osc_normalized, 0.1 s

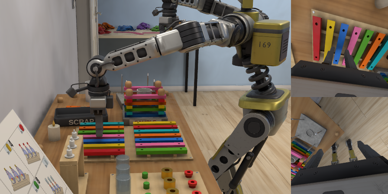R 402 -30 243, 0 0 -100, 0 -100 0, 110. L 294 664 56, 0 0 -100, 55 -84 0, 32. Base. Camera -416 1614 509, 48 -83 -28, -87 -50 1

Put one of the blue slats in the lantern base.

[0.000, 0.000, 0.000, 0.000, 0.000, 0.000, -1.00, -0.007, 0.001, -0.052, 0.000, 0.000, 0.000, 0.42, 0.000, 0.000, 0.000]
